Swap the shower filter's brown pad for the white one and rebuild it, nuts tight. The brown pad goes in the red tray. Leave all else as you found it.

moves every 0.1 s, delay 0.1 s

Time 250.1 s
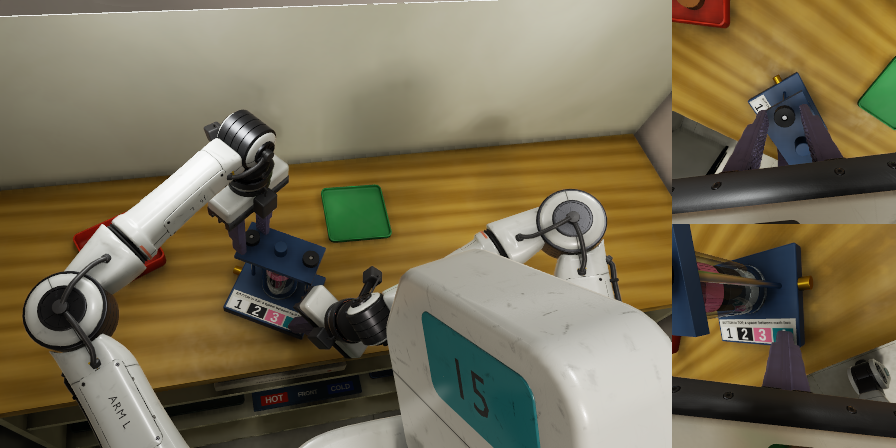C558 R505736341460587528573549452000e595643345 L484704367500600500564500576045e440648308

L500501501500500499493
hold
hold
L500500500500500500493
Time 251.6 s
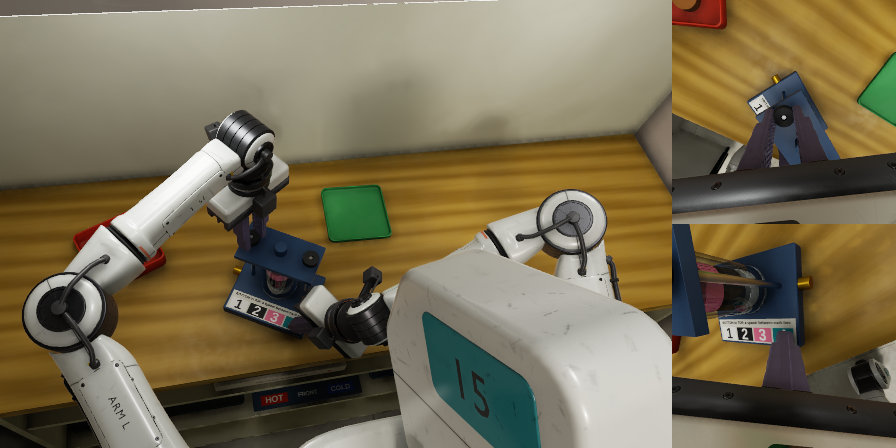C558 R505736341460587528573549452000e595643345 L484704367501600500575499566026e439649308

hold
hold
L499501500499503500520
hold
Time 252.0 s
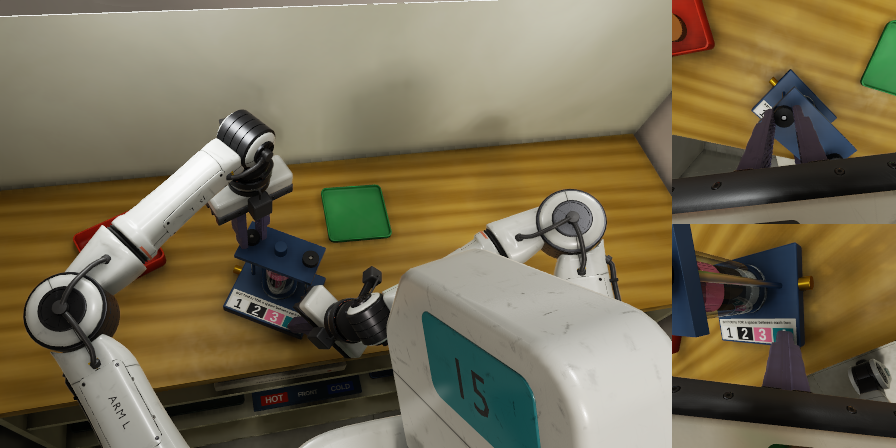C558 R505736341460587528573549452000e595643345 L484704367500600500583500555026e440649308

hold
hold
R502504501 L500498500
R504497500e504503501 L500490500
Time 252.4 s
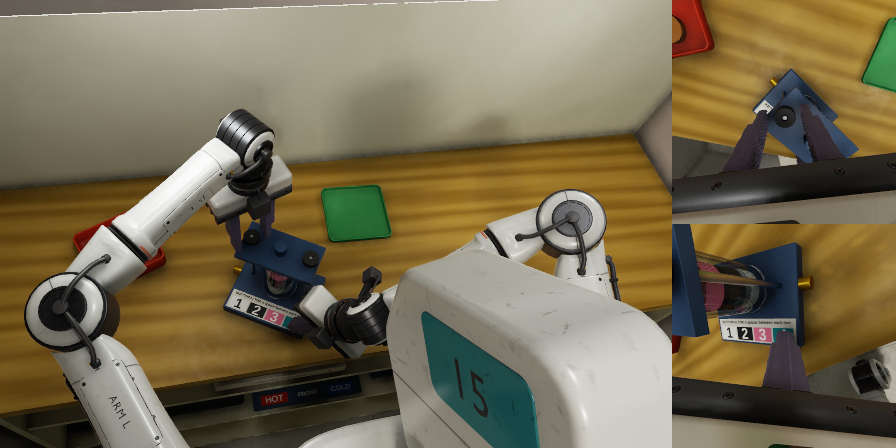C558 R505736341460587528573549452000e595643345 L484704367500600499584500554046e440649308

R508488499500500498540e512503502 L499482500e502488498
R516475497500500499540 L493479500
R524468496500500499540 L483481500
R530466498498500497540 L469489500
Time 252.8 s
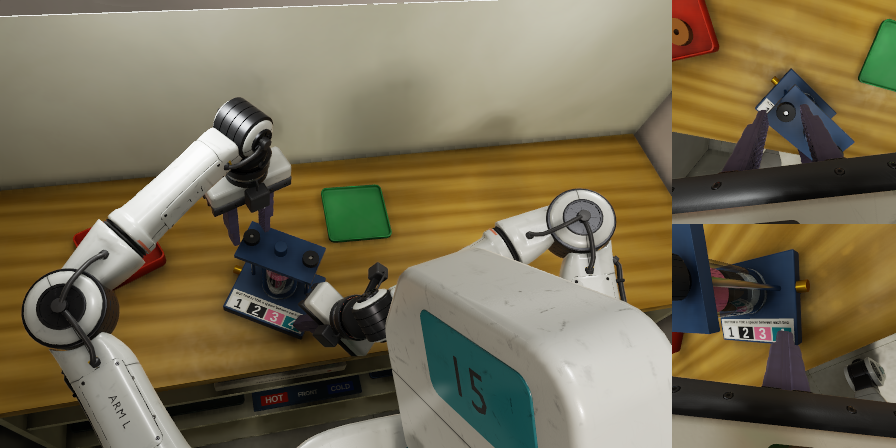C558 R510729340461588528574548452015e603640345 L481696367500600499585500553046e439645306

R533468500496500494522 L458496501
R532474505493500490500 L452500501
R529480508491500486500 L454501501
R528483509490500485500 L463501501
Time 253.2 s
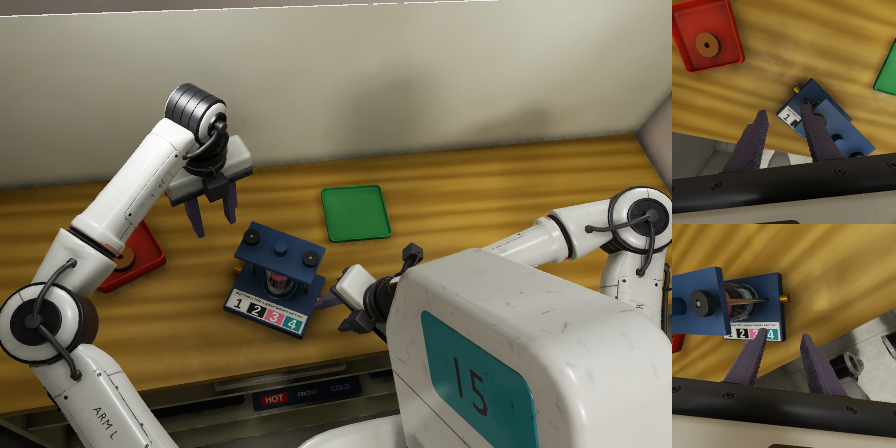C558 R524716341471593521578536449048e615634341 L463694368501600499584500553046e433646301

R528484509489500485500 L475501500
R527484508490501486500 L488500500
R524485507492501487500 L496500500
R519488505494500490500
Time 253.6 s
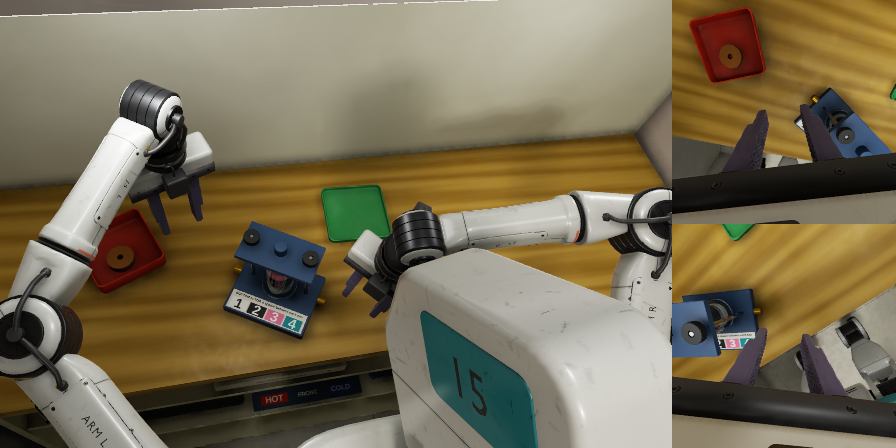C558 R536709344491599506583511445048e616632340 L454695368501600499585500553046e431646300

R513492504495500493500
R506496503
hold
R500500500500500499500
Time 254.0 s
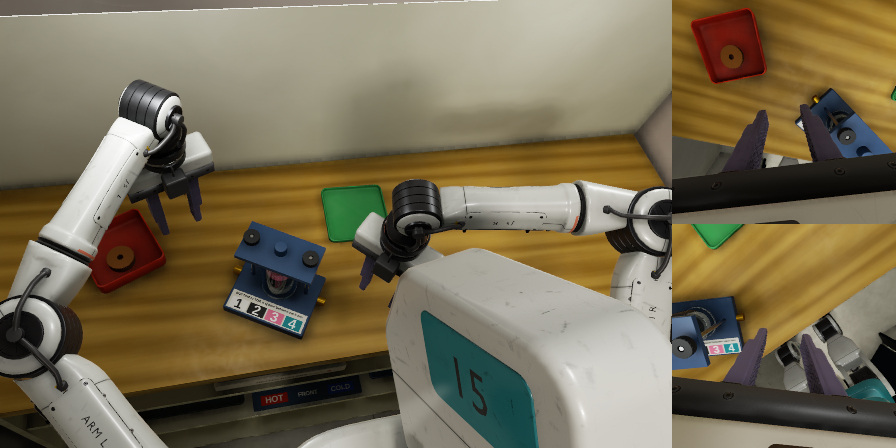C558 R540706345499600500583500444048e615632340 L454695368500600499584500554046e431646300

hold
hold
hold
hold
R500501499
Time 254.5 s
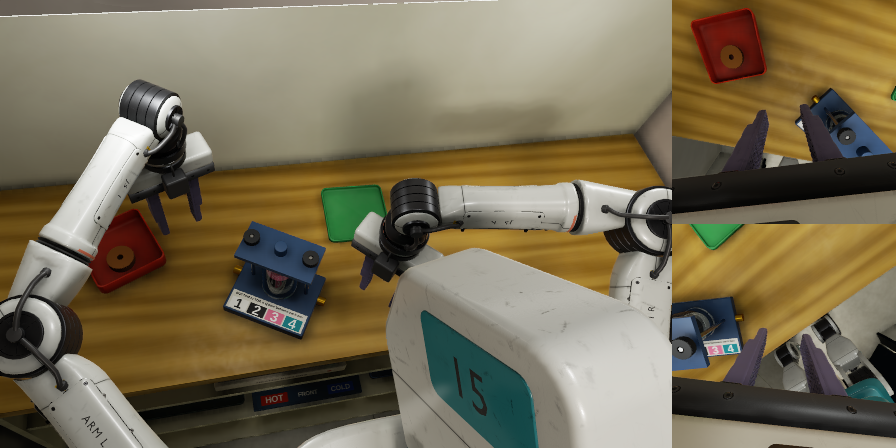C558 R540706345500600500583500444048e615632340 L454695368500600499584500554046e431646300

L501500499
R500500499
hold
hold
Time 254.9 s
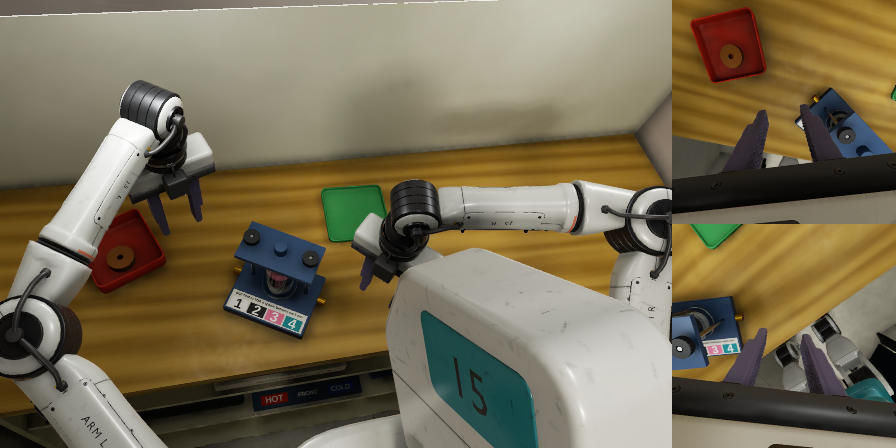C558 R540706345500600500583500444048e615632340 L455695368500600499585500553046e431646299

hold
hold
hold
hold
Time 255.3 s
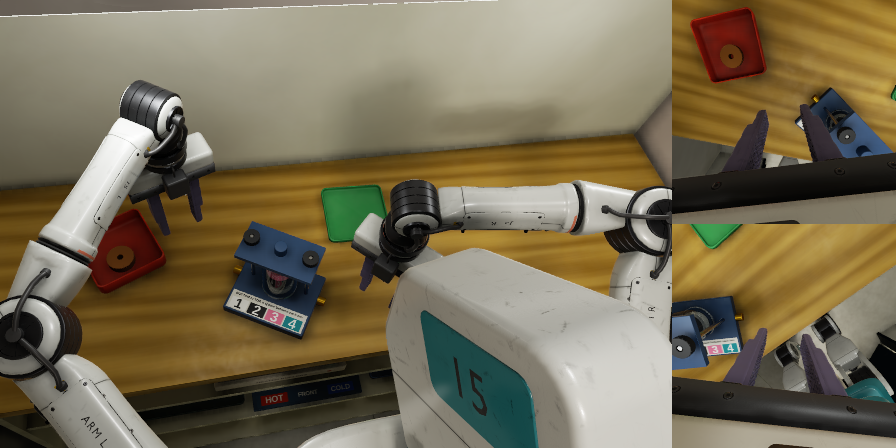C558 R540706345500600500583500444048e615632340 L455695368500600499584500553046e431646299

hold
hold
hold
hold
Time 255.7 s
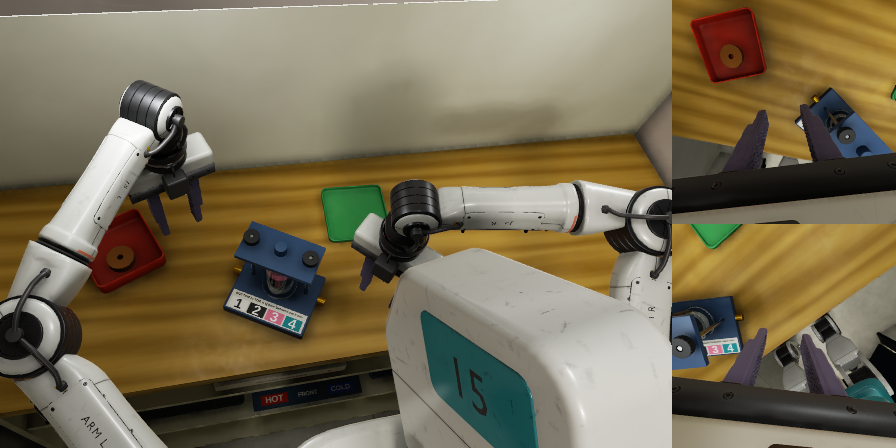C558 R540706345500600500583500444048e615632340 L454695368500600499584500554046e431646299

done
